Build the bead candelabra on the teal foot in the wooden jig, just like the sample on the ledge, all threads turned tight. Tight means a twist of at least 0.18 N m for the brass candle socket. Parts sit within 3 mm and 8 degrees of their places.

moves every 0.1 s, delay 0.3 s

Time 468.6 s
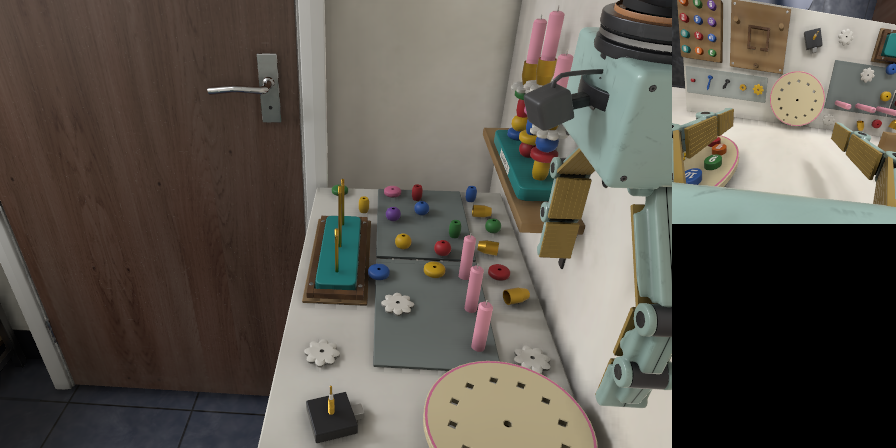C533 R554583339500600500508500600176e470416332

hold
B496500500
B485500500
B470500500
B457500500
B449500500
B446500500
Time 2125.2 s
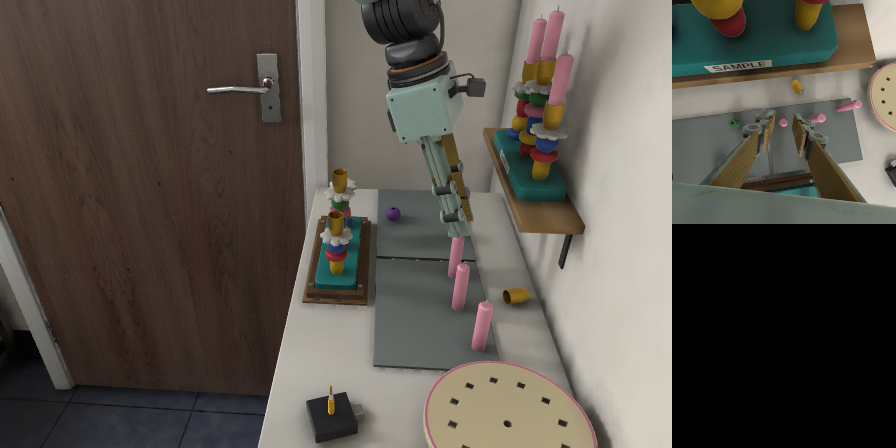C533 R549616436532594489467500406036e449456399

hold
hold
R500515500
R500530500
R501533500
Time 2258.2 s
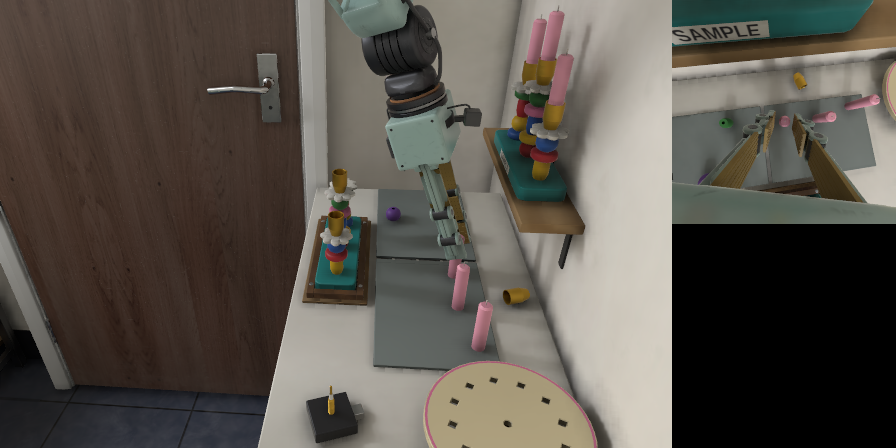C533 R550628436532594488467500406027e453464401

hold
R500500500500500500493
R500500500500500500504
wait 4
R500491500
R500484500
R499490500
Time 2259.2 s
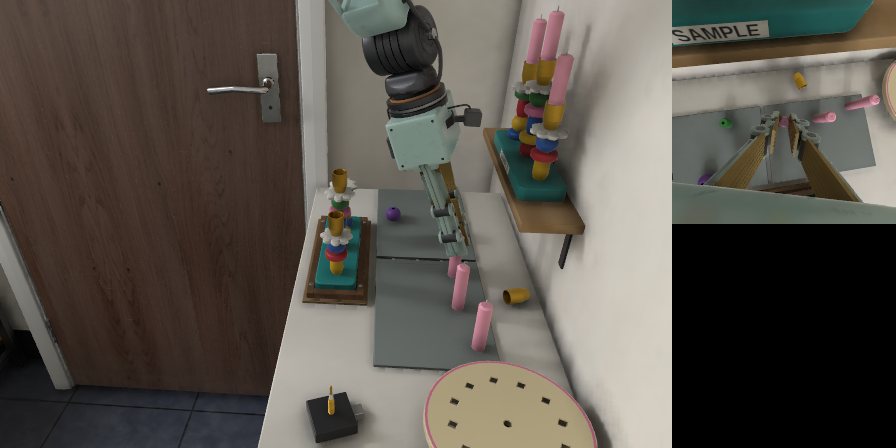C533 R550628436532594488467500406018e453464401

R500504500
R501512500
R500510501
R500506501
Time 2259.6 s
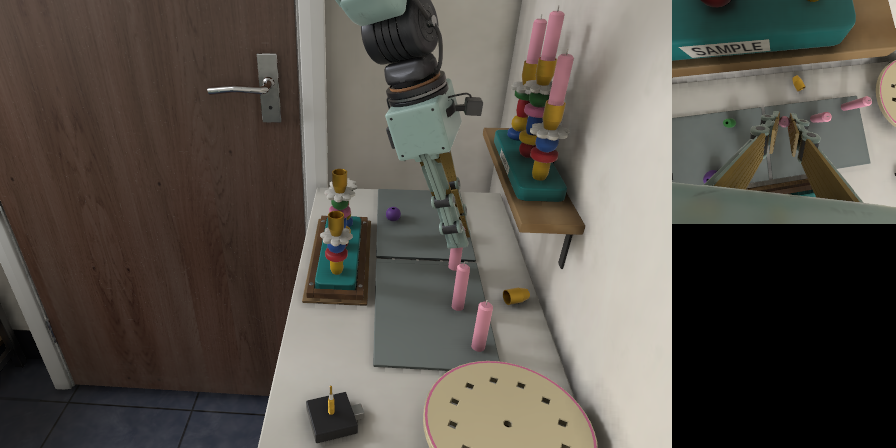C533 R549624436532594489467500406018e452462401

R500502500
hold
hold
R500500500500500500511
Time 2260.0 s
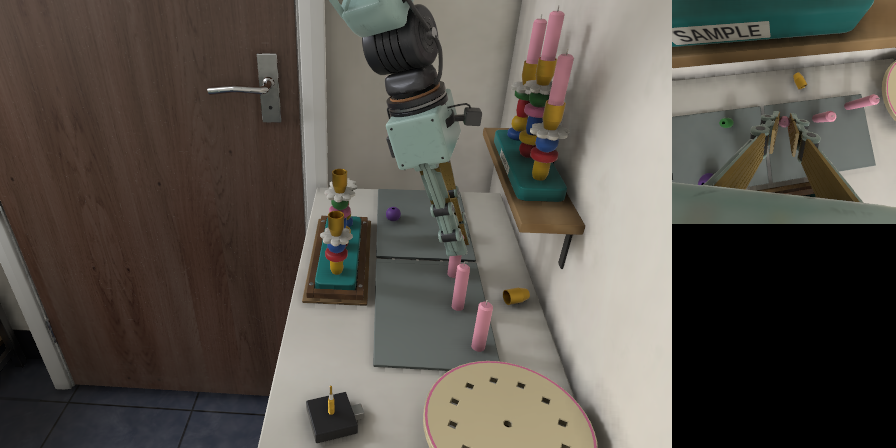C533 R550628436532594488467500406018e453464402

hold
hold
hold
hold
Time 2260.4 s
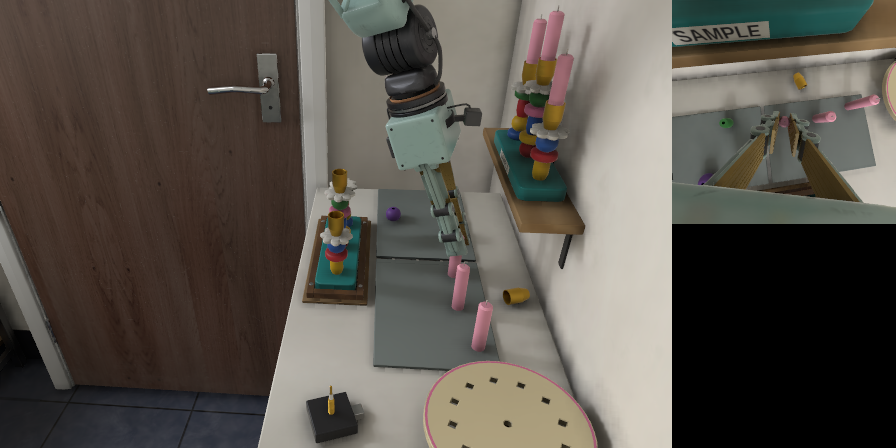C533 R550628436532594488467500406025e453464401

hold
hold
hold
hold
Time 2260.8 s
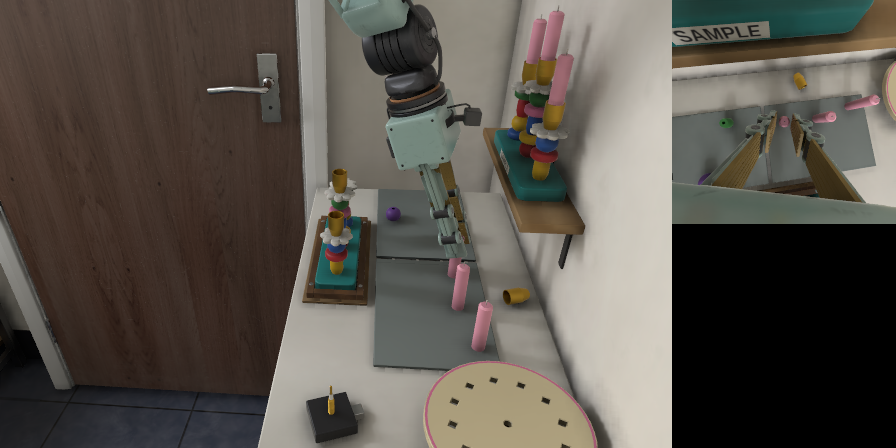C533 R550628436532594488467500406030e453464401

R500483500
R500468500500500500506
R499467499
R500481500
R500493500
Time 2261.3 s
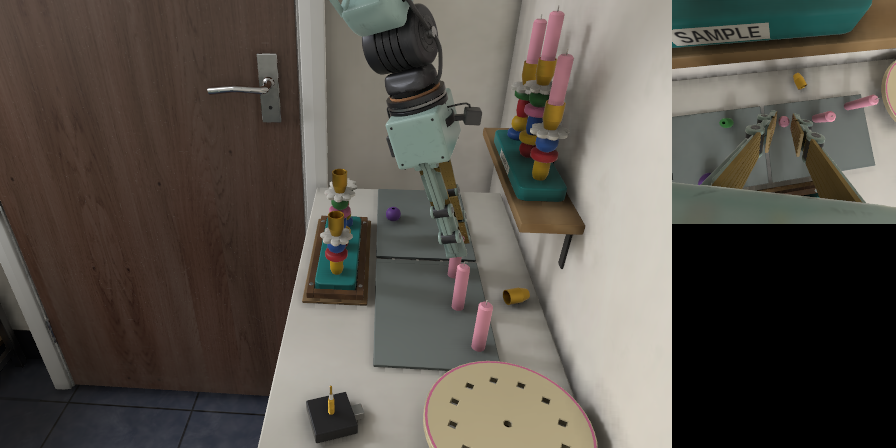C533 R550623436532594488467500406030e451460400

hold
hold
hold
hold
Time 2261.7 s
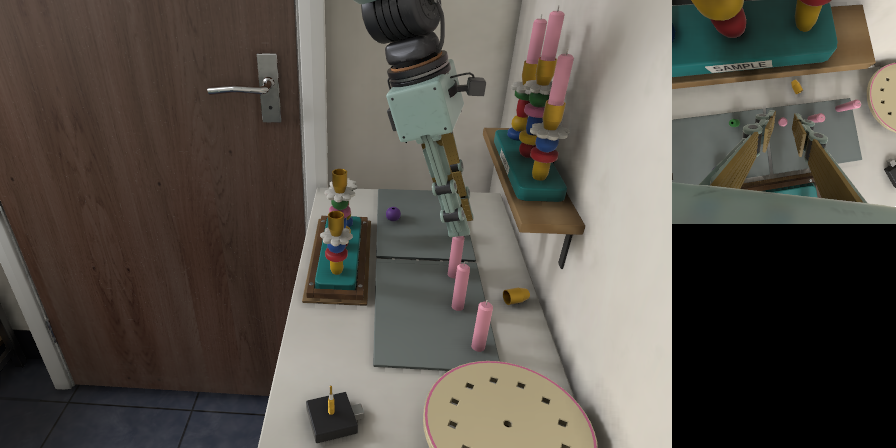C533 R549616436532594489467500406036e449456399

hold
R500515500
R500530500
R501533500
R500522500
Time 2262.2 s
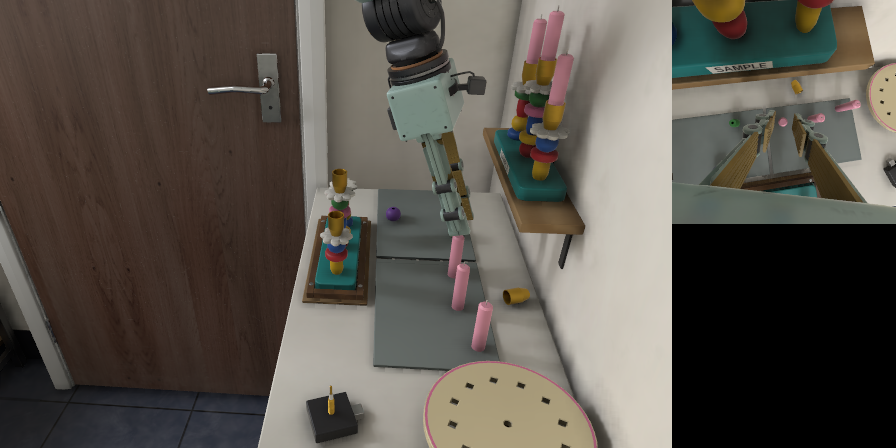C533 R549617436532594488467500406036e450458399

R500510500
hold
hold
R499499500501500500478
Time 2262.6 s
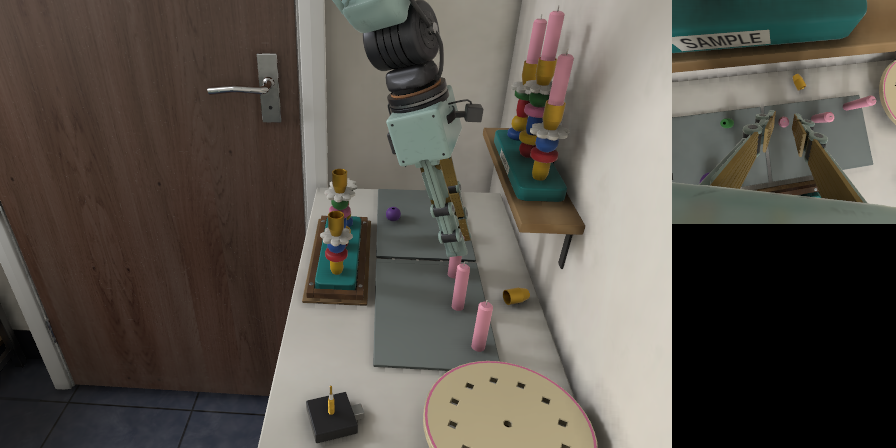C533 R550628436532594488467499406036e453464402

hold
hold
hold
hold
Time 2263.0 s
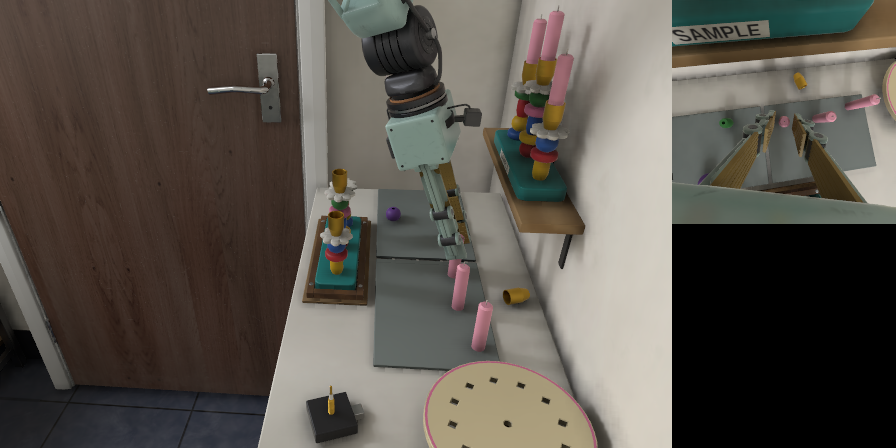C533 R549628436532594489467500406034e453464401

hold
R500500500500500500493
R500500500500500500504
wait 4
R500491500
R500484500
R500490500
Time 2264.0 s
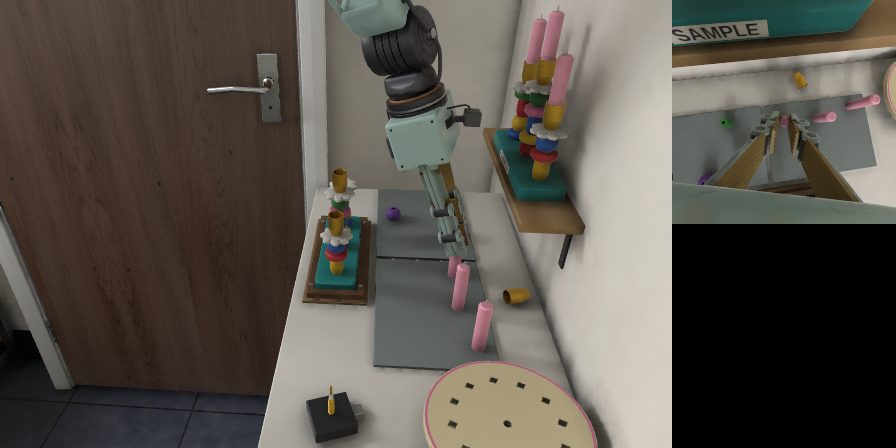C533 R549628436532594489467500406018e453464401

R500504499
R500512499
R500510500
hold
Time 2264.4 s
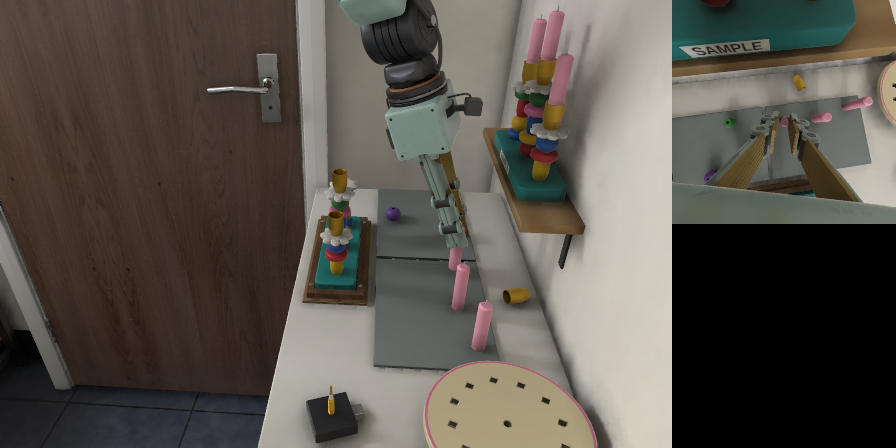C533 R549624436532594489467500406018e452462400

R500503500
hold
hold
R500500500500500500511
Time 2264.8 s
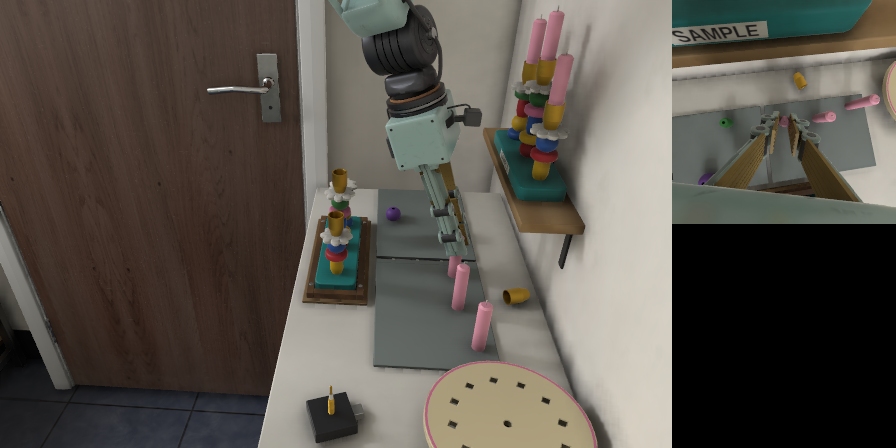C533 R550628436532594489467500406018e453464401

R500500500
hold
hold
hold
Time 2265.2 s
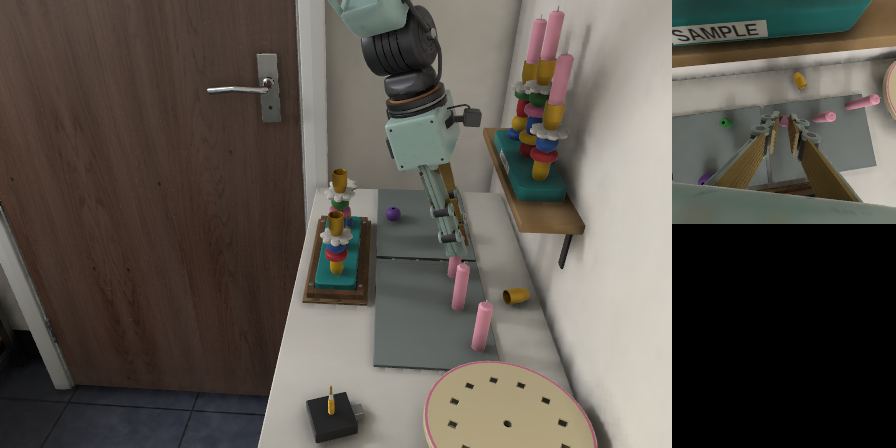C533 R549628436532594489467500406023e453464401

hold
hold
hold
hold
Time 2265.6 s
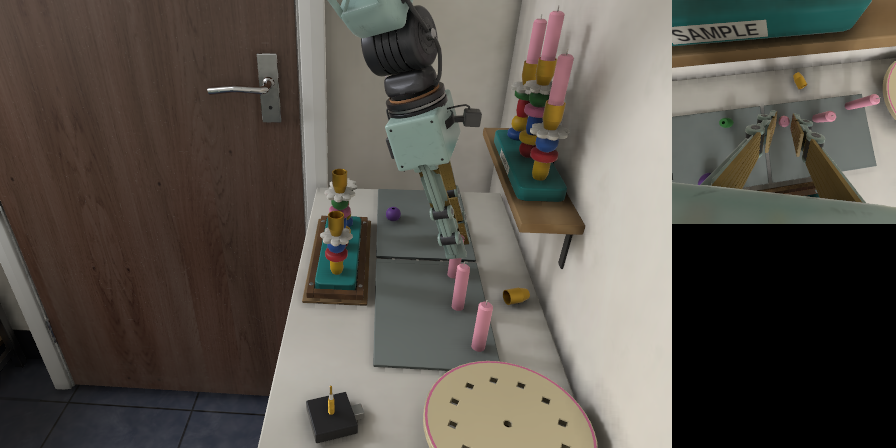C533 R549628436532594489467500406030e453464401

hold
hold
hold
R500483500
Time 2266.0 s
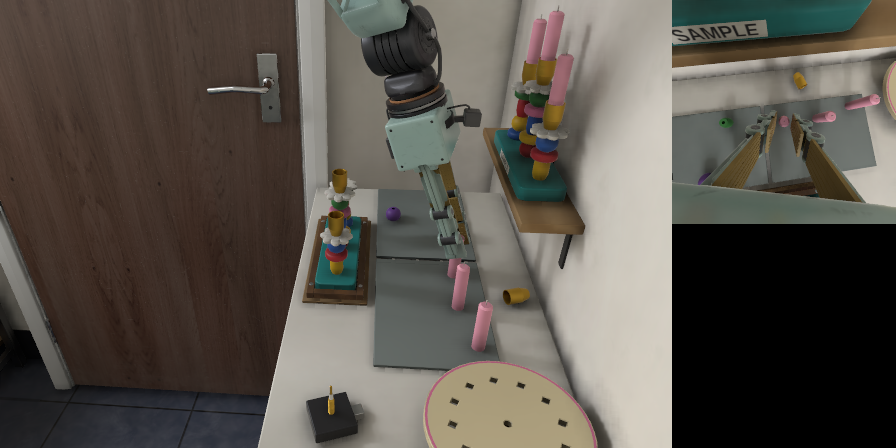C533 R549628436532594489467500406030e453464401

R500467500500500500506
R499466500
R500480500
R501494500
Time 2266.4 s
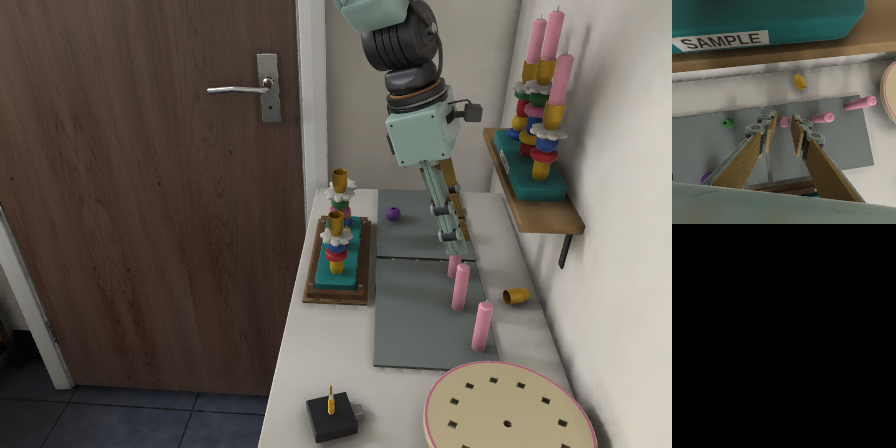C533 R549619436533594489467501406030e450459400

hold
hold
R500500500
hold
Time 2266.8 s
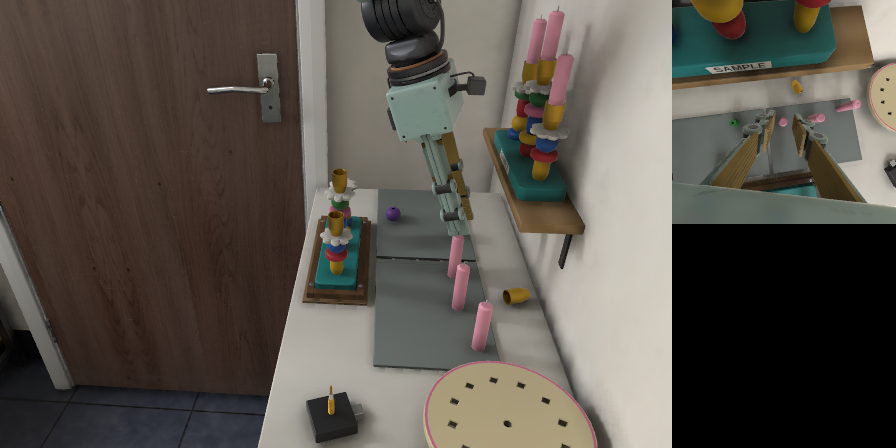C533 R549616436532594489467500406036e449456398

hold
hold
R500516500
R500530500
R501533500
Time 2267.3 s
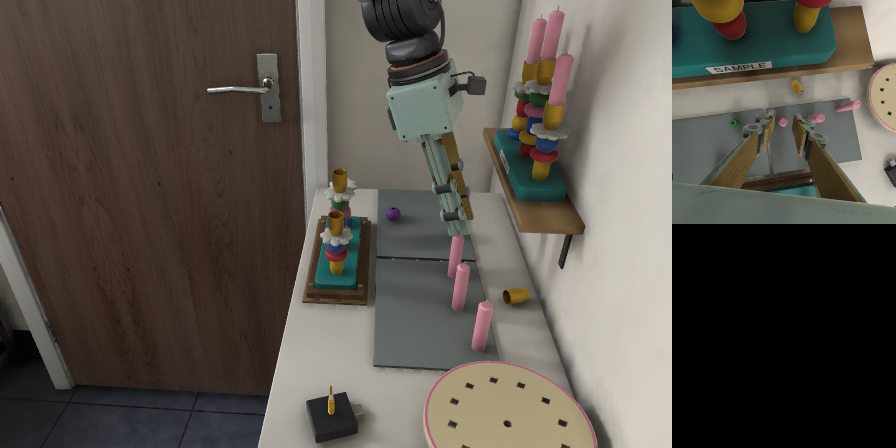C533 R549616436532594489467500406036e449456399

R500522500
R500510501
R500504500500500500500
hold
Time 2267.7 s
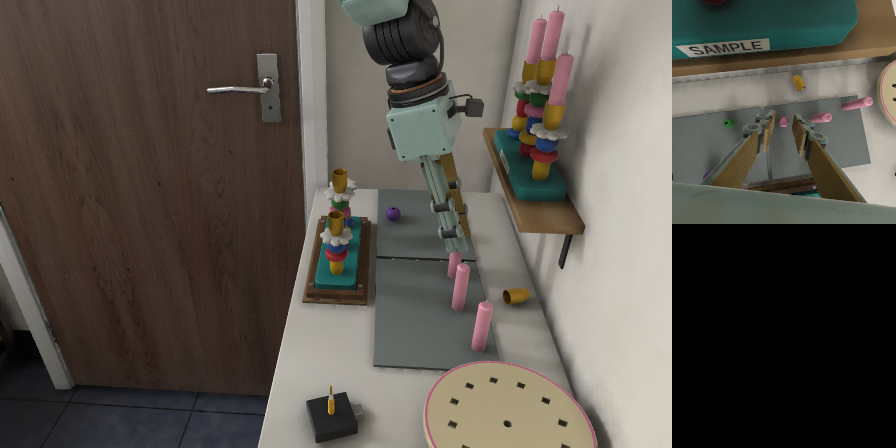C533 R550627436532594489467500406036e453463401

R500499500500500500478
hold
hold
hold
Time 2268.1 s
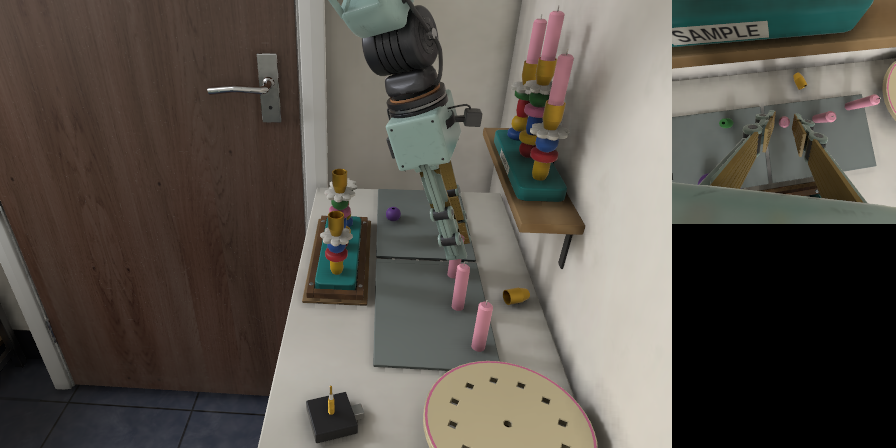C533 R550628436532594489467500406036e453464401

hold
hold
hold
R500500500500500500493
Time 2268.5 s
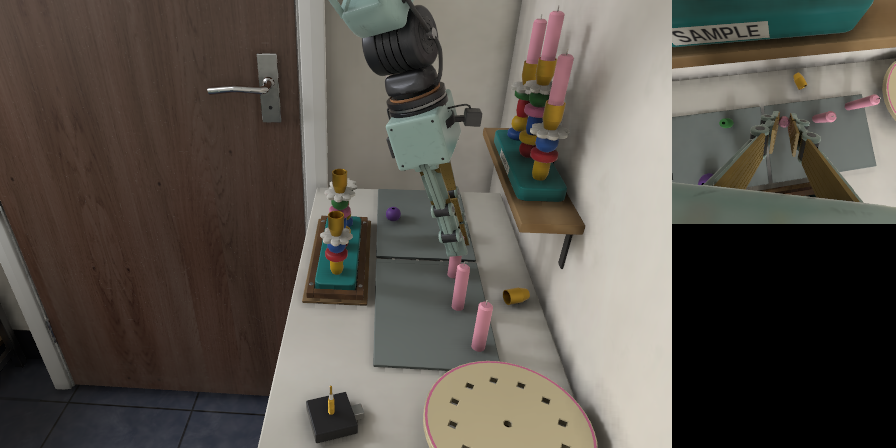C533 R550628436532594489467500406018e453464401

R499500500500500500504
hold
R500500500
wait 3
R500491500
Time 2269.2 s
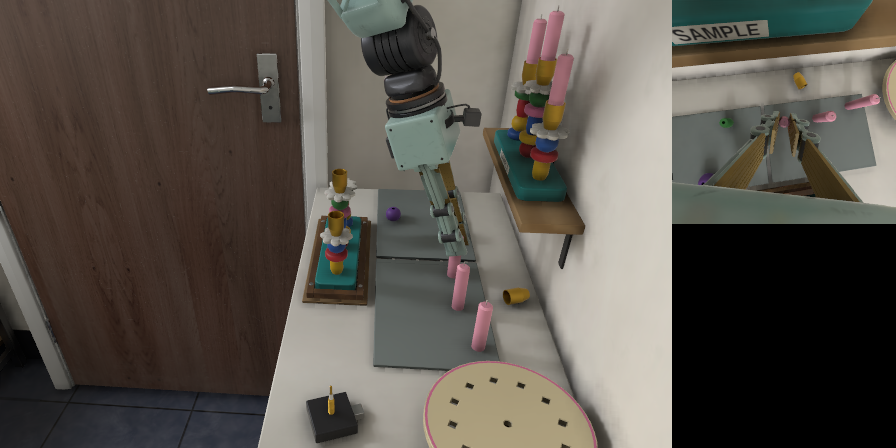C533 R550628436532594489467500406018e453464401

R500484500
R499490500
R501504500
R501512500
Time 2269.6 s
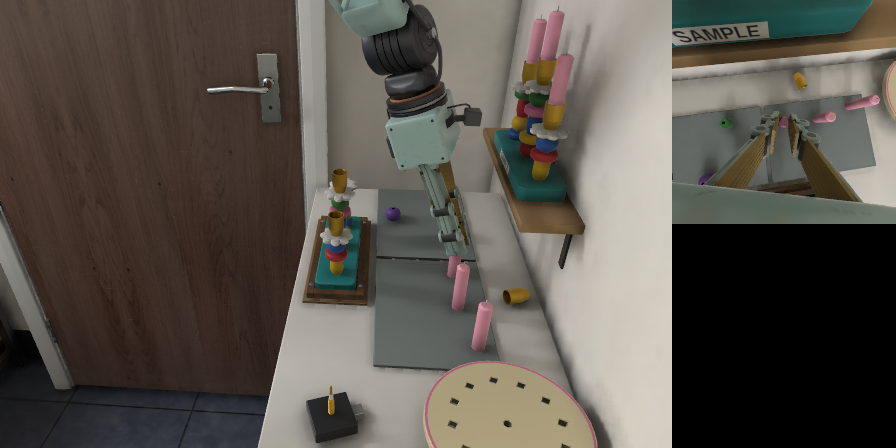C533 R549624436532594489467500406018e452462401

R500510500
R500506500
hold
hold
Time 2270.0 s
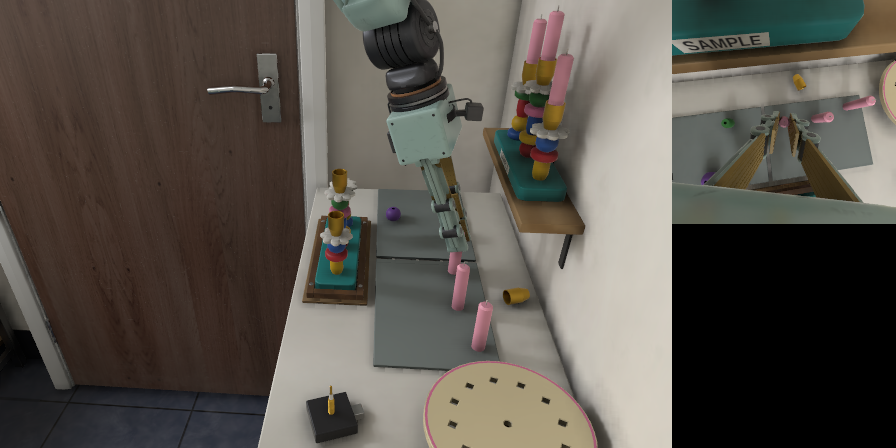C533 R550627436532594489467500406018e453464401

hold
hold
R500500500500500500511
hold
hold
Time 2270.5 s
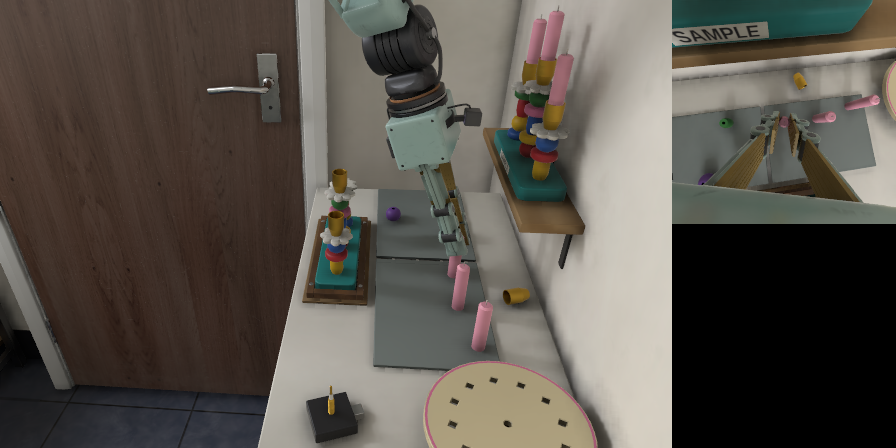C533 R550628436532594489467500406018e453464401

hold
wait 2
R500483500
R500468500500500500506
R499467500
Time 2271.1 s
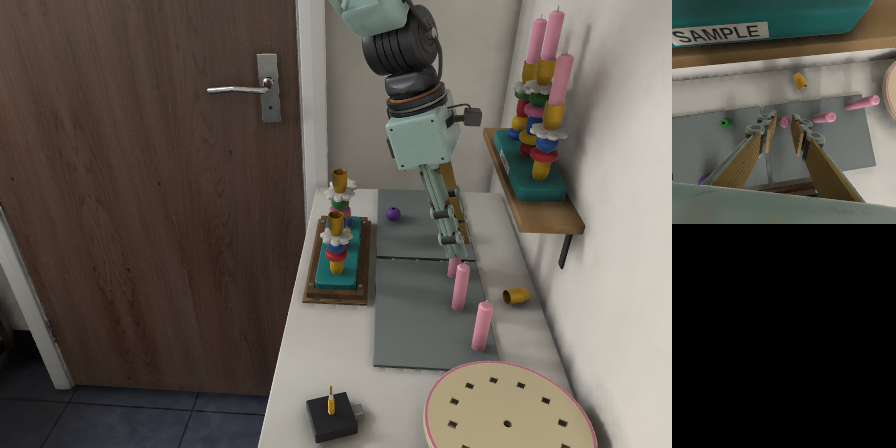C533 R550628436532594489467500406030e453464401

R500481500
R500493500
hold
hold
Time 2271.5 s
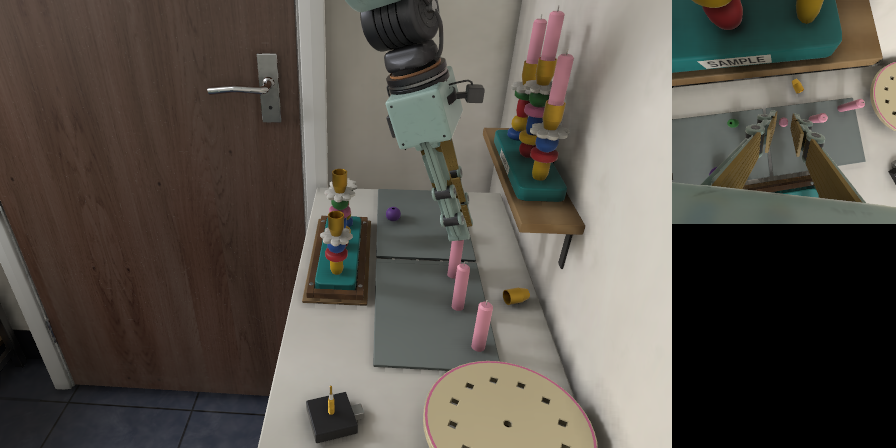C533 R549617436533594489467500406035e449457399

hold
hold
hold
R500516500
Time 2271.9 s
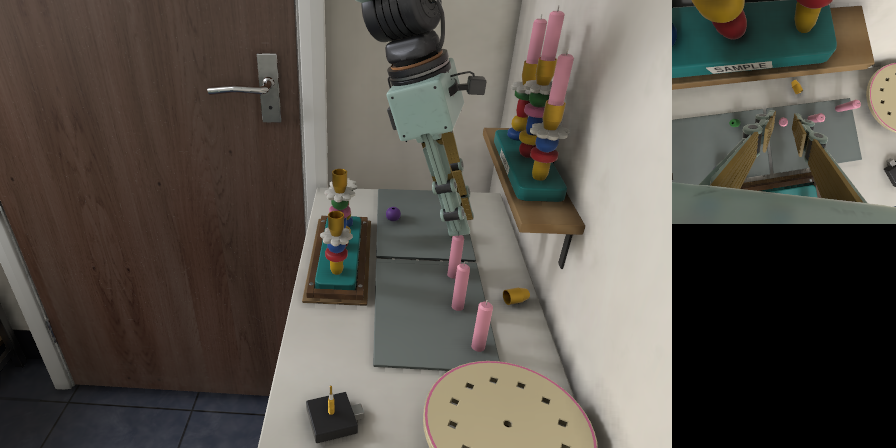C533 R549616436532594489467500406036e449456399

R500530500
R501533500
R500522499
R500510500
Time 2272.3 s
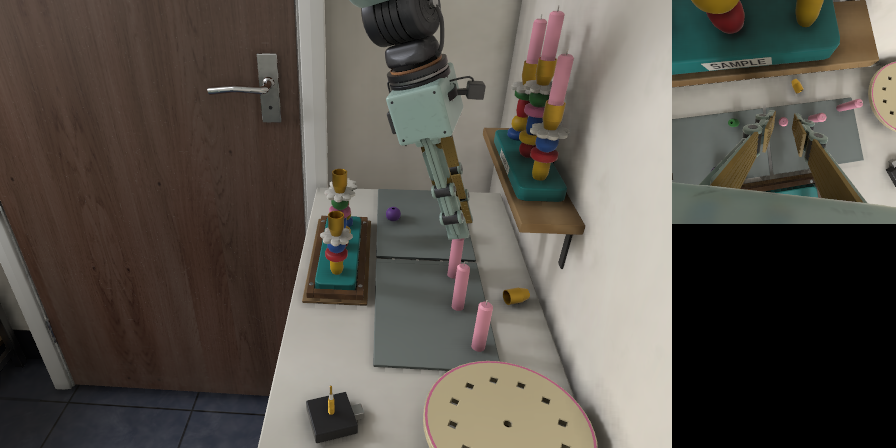C533 R550622436532594489467500406036e451460400

hold
hold
R499499500500500500478
hold
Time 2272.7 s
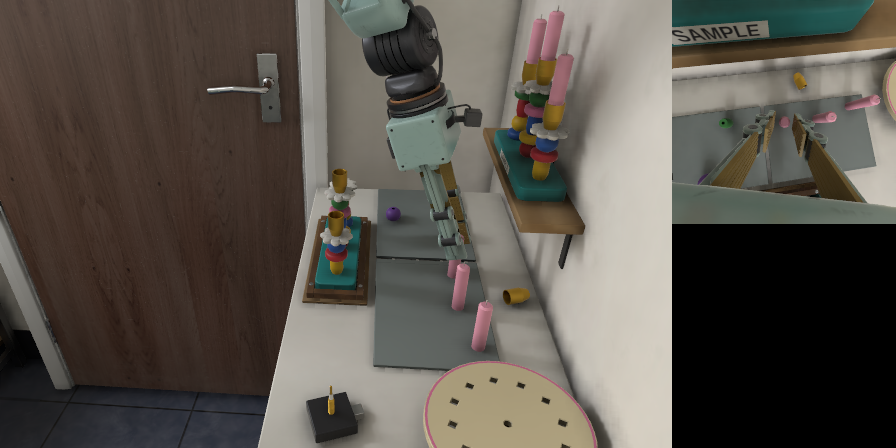C533 R550628436532594489467500406036e453464401

R500500500
hold
hold
hold
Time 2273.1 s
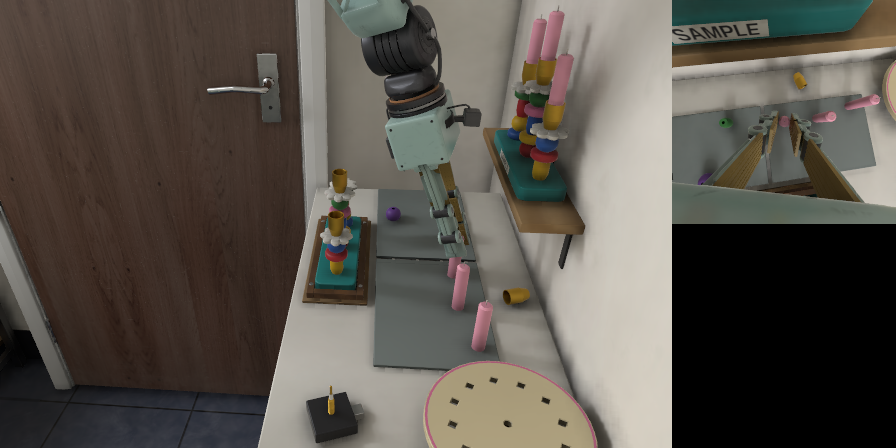C533 R549628436532594489467500406019e453464401

R500500500500500500493
R500500500500500500504
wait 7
R500491500
R500484500
R499490500
R500504500
R501512500
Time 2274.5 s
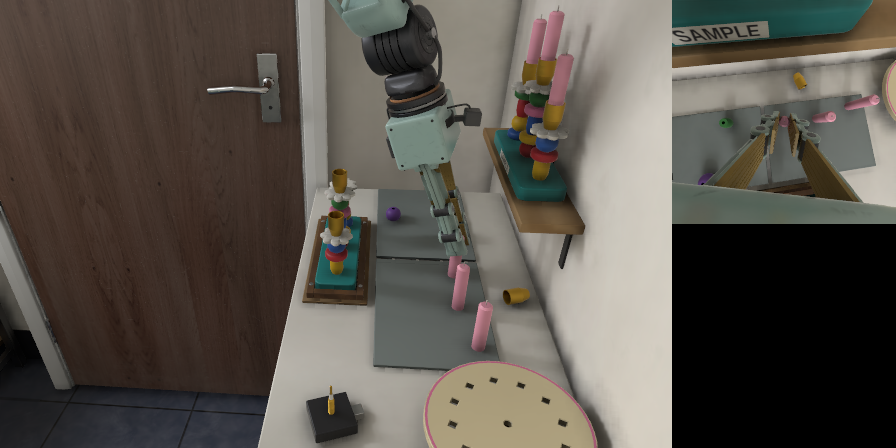C533 R549624436532594489467500406018e452462401

R501510500
R500506500
hold
hold
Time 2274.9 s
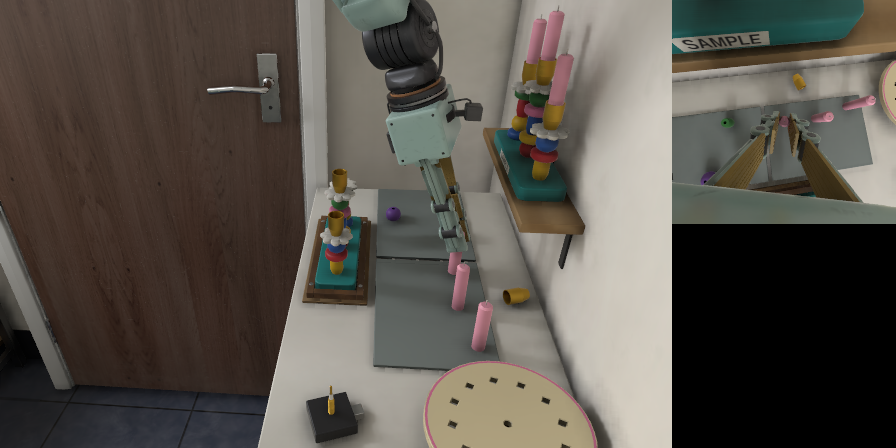C533 R549627436532594488467500406018e453464401

hold
R500501500500500500511
hold
hold
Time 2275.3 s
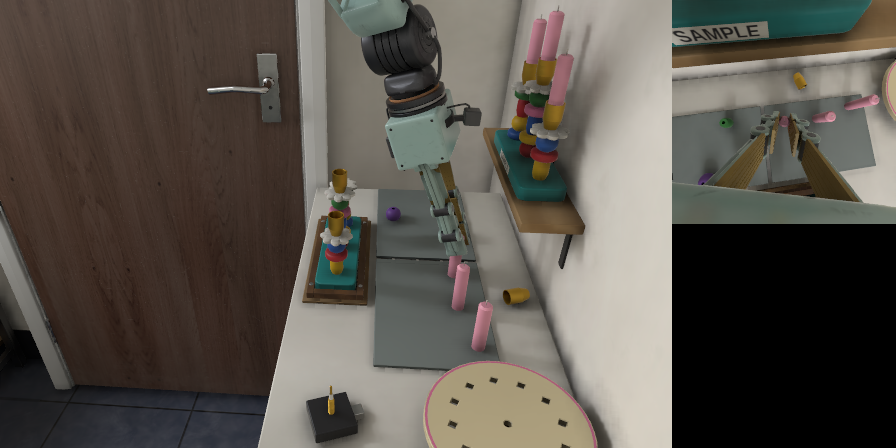C533 R549628436532594489467500406018e453464401

hold
hold
hold
hold
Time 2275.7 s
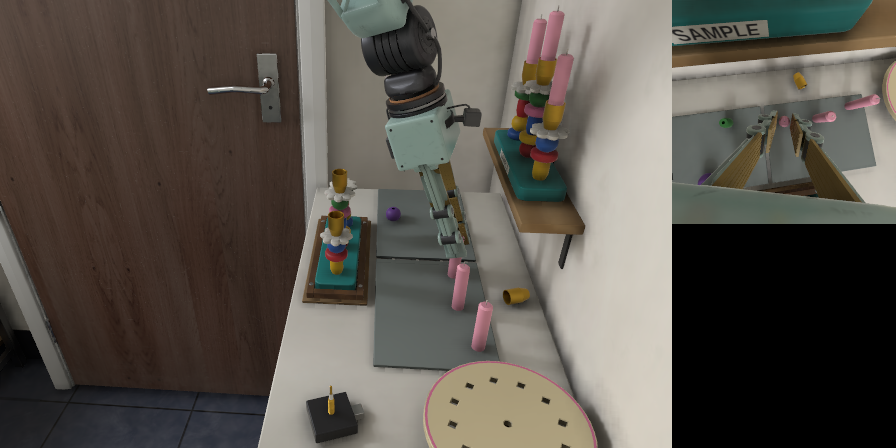C533 R549628436532594489467500406030e453464401

hold
R500483500
R500467500500500500506
R499466500
R500481500
R501494500
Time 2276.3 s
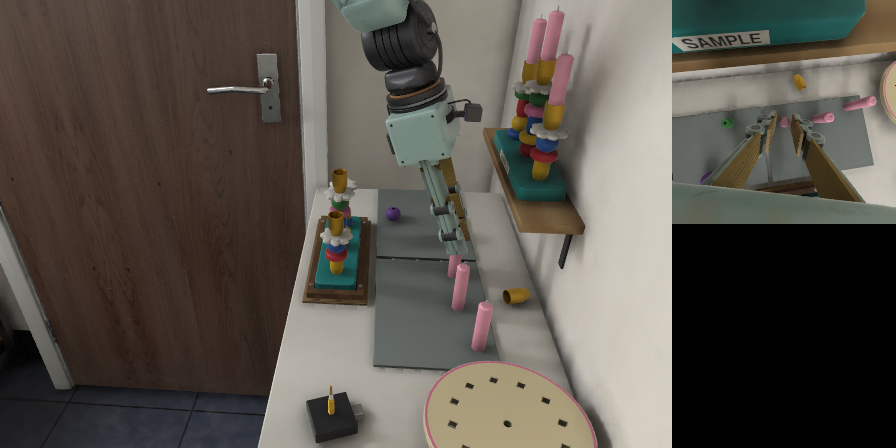C533 R549621436533594489467500406032e450459400

hold
R500499500
R500500500
hold
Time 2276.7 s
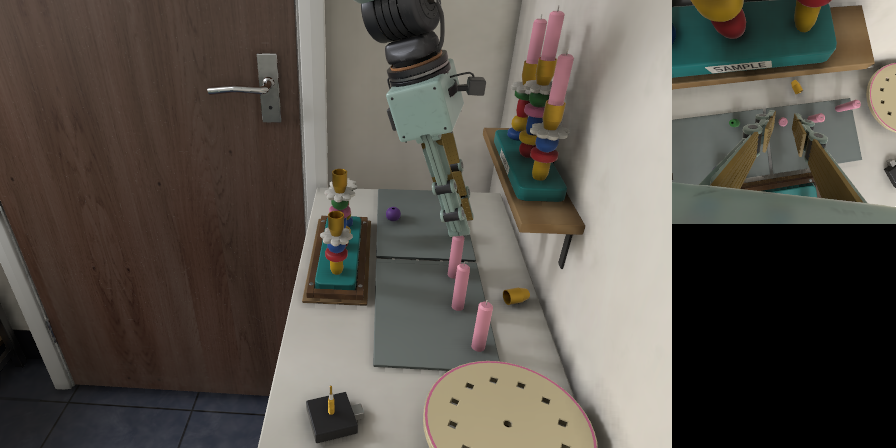C533 R549616436532594489467500406036e449456399

hold
hold
hold
R500516500
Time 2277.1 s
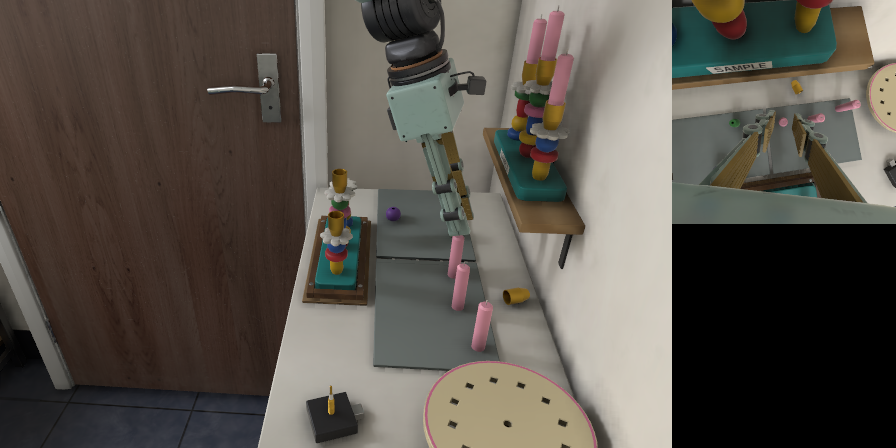C533 R549616436532594489467500406036e449456399

R500530500
R501533500
R500522500
R500509500
R499504500
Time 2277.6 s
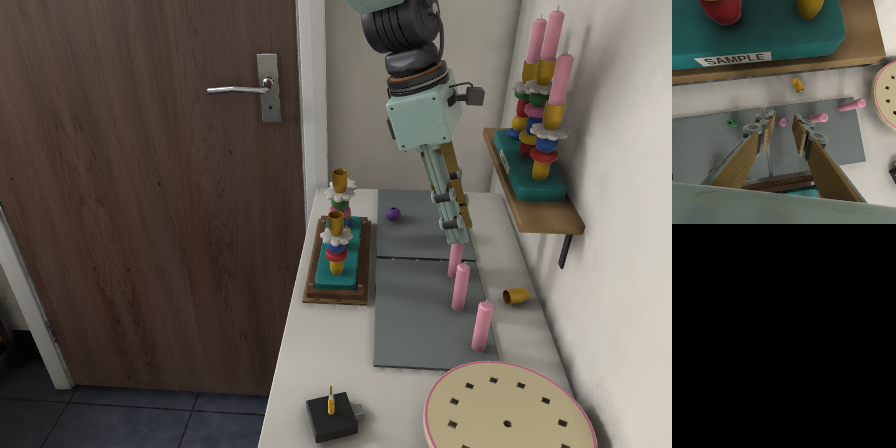C533 R550626436532594488467500406036e452462401

hold
R500500500500500500478
hold
hold
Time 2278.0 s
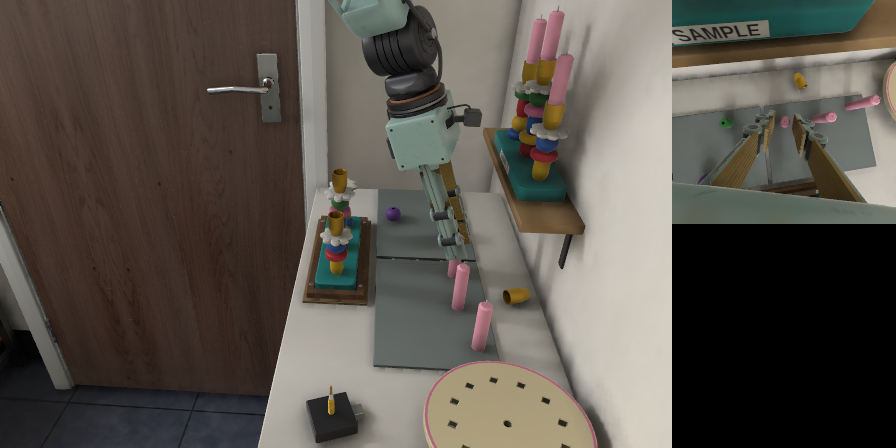C533 R549628436532594489467500406036e453464401

hold
hold
hold
R500500500500500500493
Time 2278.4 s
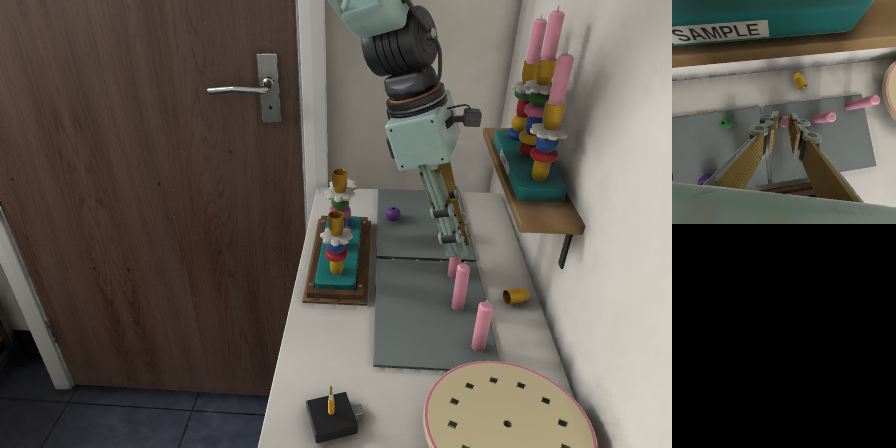C533 R550628436532594488467500406019e453464401

R500500500500500500504
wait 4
R500491500
R500484500
R499490500
R500504500
R501512500
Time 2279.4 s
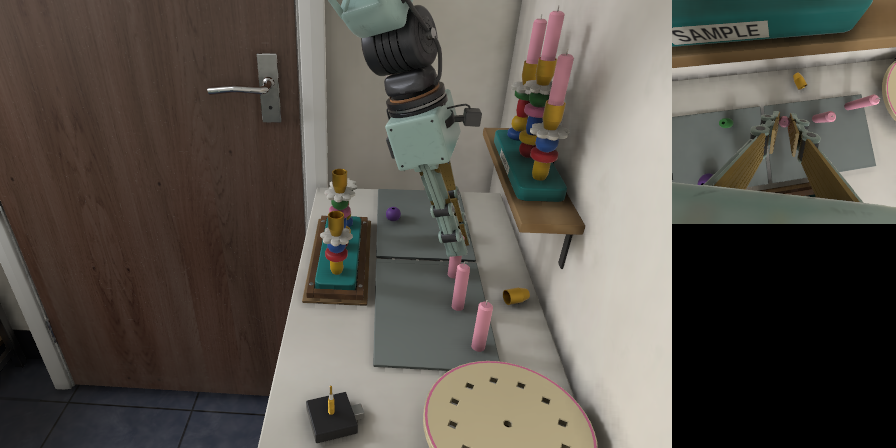C533 R550624436533594489467500406018e452462401

R501510500
R500506500
hold
hold
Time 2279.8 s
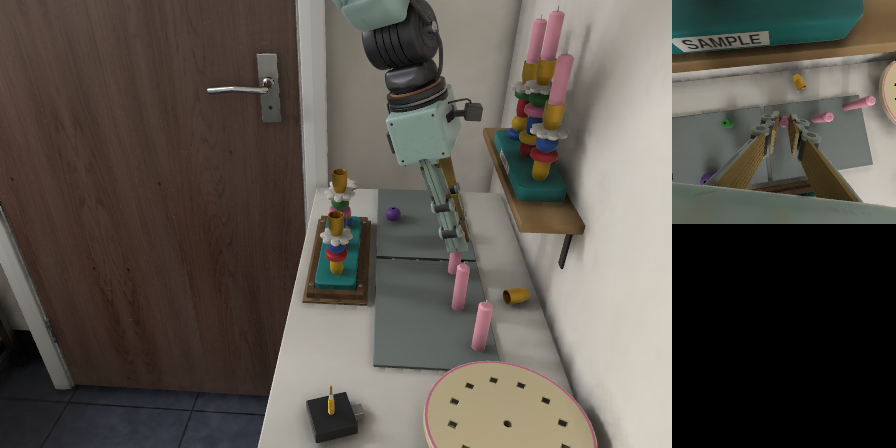C533 R550627436532594488467500406018e453464401

hold
R500501500500500501511
hold
hold
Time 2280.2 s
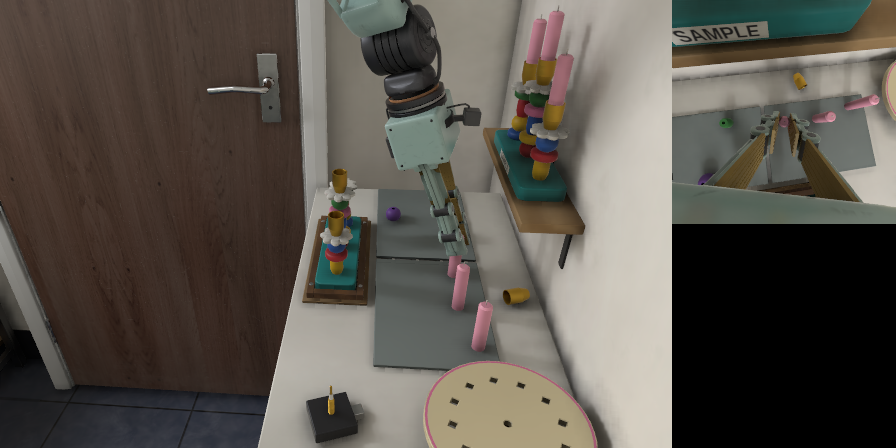C533 R550628436532594489467500406018e453464401

hold
hold
hold
hold
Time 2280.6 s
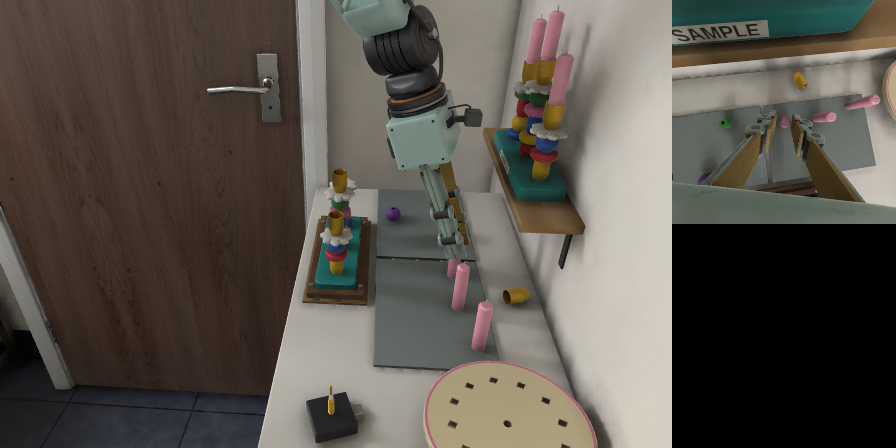C533 R549628436532594489467500406030e453464401

R500483500
R500467500500500499506
R499466500
R500481500
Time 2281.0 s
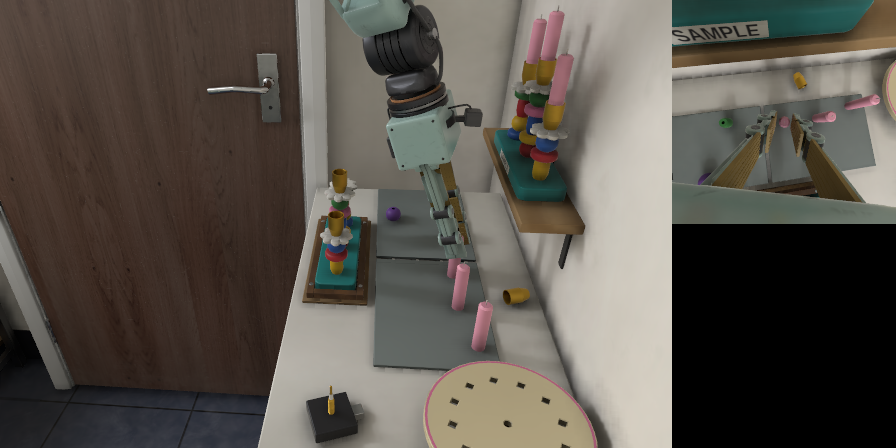C533 R549628436532594488467500406030e452463401

R500494500
R500497500500501501500
hold
hold
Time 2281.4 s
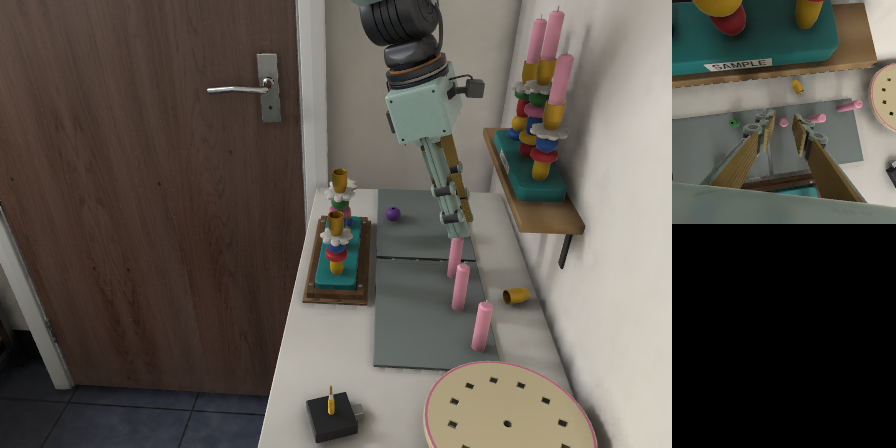C533 R550616436533594489467500406036e449456399

hold
hold
hold
R500515500
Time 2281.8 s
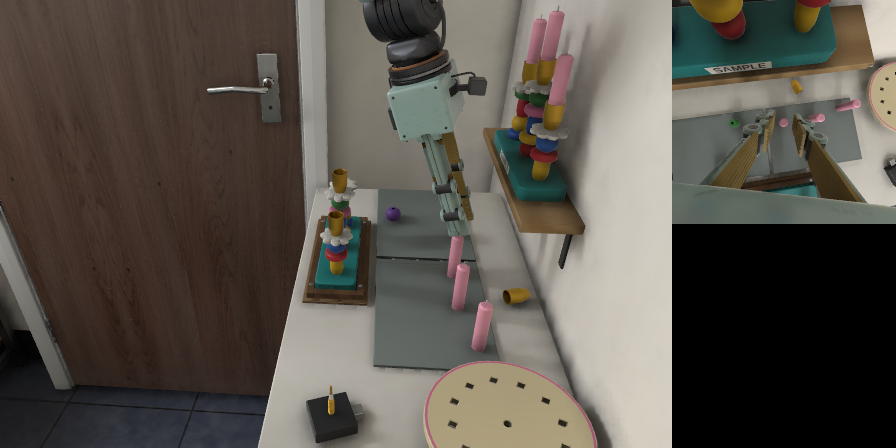C533 R549616436532594489466500406036e449457399

R500529500
R500533500
R499522499
R500510500
R500504500
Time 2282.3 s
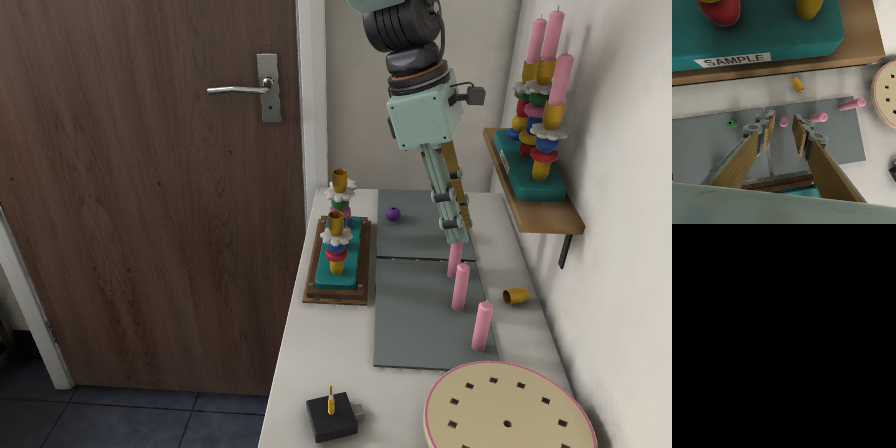C533 R550624436531594488466500406036e452462401

hold
R500499500500500500478
R500500500
hold
